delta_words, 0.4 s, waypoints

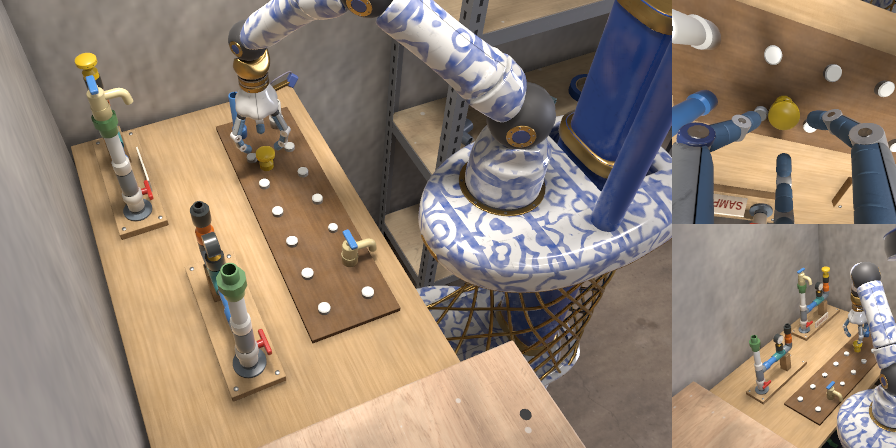R -164 996 1037, 1 100 -1, 15 -1 -99, 55, tips 0 -36 146, 31 18 147, -31 18 146. Base. Camera 1091, 0 78 63, 100 0 0

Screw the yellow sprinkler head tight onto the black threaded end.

R right 2 down 38 away 1 tipaway 0 open 1i500501500m500500500 B500500500
